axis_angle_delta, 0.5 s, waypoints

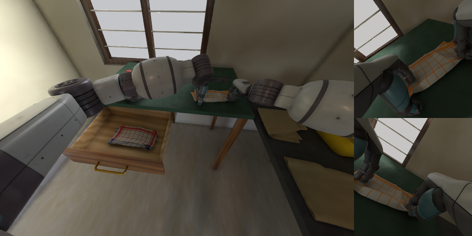R 843 -232 834, 37 4 -93, 93 1 38, 0, tips 20 51 154, 32 62 155, 6 63 154. L 834 -57 821, 1 -2 -100, -100 0 -1, 56, tips 21 -20 153, 30 -96 154, 6 -96 154. Base. Head 7 46. Camera 256 10 1237, 69 8 -72, 12 -99 0

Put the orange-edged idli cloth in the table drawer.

right position: 0.0 0.0 0.0; thumb: 0.4 2.3 -0.9; index: -0.3 -1.5 -0.7; middle: 0.0 -0.6 -0.3
left position: 0.0 0.0 -0.3; rotation: -0.06 1.00 0.04 0.2; gripper: 4.6; thumb: 0.0 -0.5 0.0; index: 0.0 0.5 0.0; middle: 0.0 0.6 0.0
base: 0.0 0.0 0.0
